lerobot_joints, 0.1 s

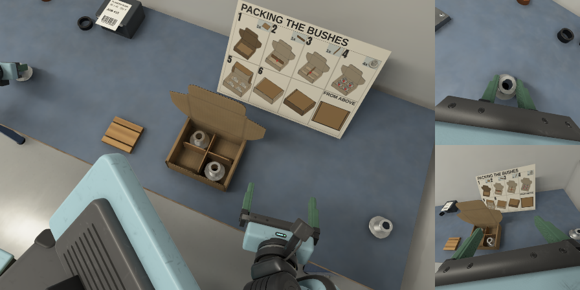R joints 130 57 -36 127 -103 103 52, 465 -269 339, 85 15 -51, 17 -99 -1, 110. L joints 107 78 -66 81 -110 62 26, 604 639 43, 59 22 -78, 36 -93 1, 35. Torso joints 308. Base. Camera 298 -208 990, 31 14 -94, 40 -92 0
{"right_j1.pos": 130.0, "right_j2.pos": 56.6, "right_j3.pos": -35.9, "right_j4.pos": 127.4, "right_j5.pos": -102.6, "right_j6.pos": 103.4, "right_j7.pos": 51.5, "right_grip.pos": 100, "left_j1.pos": 107.0, "left_j2.pos": 77.9, "left_j3.pos": -65.7, "left_j4.pos": 80.6, "left_j5.pos": -110.4, "left_j6.pos": 61.6, "left_j7.pos": 26.0, "left_grip.pos": 32, "t1.pos": 308.2, "forward.pos": 0.0, "left.pos": 0.0, "turn_left.pos": 0.0}

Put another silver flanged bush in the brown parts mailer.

{"right_j1.pos": 129.9, "right_j2.pos": 56.7, "right_j3.pos": -35.8, "right_j4.pos": 127.4, "right_j5.pos": -102.6, "right_j6.pos": 103.4, "right_j7.pos": 51.5, "right_grip.pos": 100, "left_j1.pos": 110.0, "left_j2.pos": 77.5, "left_j3.pos": -63.6, "left_j4.pos": 82.3, "left_j5.pos": -111.0, "left_j6.pos": 67.1, "left_j7.pos": 26.5, "left_grip.pos": 0, "t1.pos": 308.3, "forward.pos": 0.0, "left.pos": 0.2, "turn_left.pos": 0.0}
